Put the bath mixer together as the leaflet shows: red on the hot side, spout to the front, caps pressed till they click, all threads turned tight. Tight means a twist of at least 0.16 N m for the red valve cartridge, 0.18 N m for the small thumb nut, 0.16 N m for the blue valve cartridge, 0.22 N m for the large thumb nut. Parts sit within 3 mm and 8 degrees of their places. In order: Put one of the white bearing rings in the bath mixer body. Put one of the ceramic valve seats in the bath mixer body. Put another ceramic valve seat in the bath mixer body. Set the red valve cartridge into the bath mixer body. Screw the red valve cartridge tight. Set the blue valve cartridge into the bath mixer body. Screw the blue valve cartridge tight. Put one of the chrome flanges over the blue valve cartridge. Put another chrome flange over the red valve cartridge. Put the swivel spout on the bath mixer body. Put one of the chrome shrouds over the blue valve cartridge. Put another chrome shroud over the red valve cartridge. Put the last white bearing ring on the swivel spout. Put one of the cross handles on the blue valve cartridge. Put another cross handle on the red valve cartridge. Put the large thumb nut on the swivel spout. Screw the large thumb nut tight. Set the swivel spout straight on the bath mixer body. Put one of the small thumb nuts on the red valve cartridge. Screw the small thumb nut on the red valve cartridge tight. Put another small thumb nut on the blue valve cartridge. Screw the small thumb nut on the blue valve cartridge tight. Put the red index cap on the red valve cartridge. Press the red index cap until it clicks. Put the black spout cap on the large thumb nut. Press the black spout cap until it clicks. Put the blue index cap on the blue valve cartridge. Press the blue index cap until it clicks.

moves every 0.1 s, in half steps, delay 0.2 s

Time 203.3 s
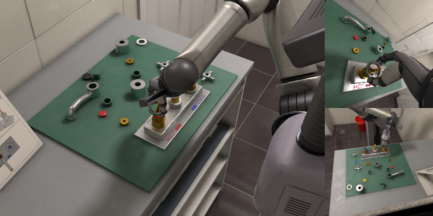C544 R501678429500600500466500594047t512510604i520570605m505570605r492536547e562609454

R500528498
R500520498
R500512498
hold
hold
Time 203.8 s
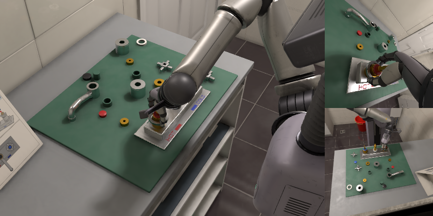C544 R501684429500600500465500594047t512510604i520570605m505570605r492536547e560610454

hold
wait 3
R500510498e495510505
R500520498
R500520498
hold
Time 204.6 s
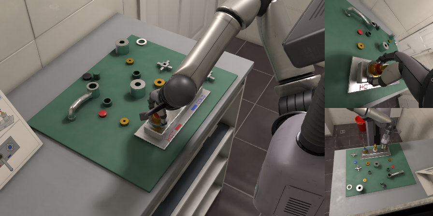C544 R501687429500600500466500594047t512510604i520570605m505570605r492536547e559611454

hold
hold
R500500498t501511499i500494500m500495499
Rt500504500i500498500m500498500
Rt500499500i500501500m500501500
Rt500498500i500502500m500502500
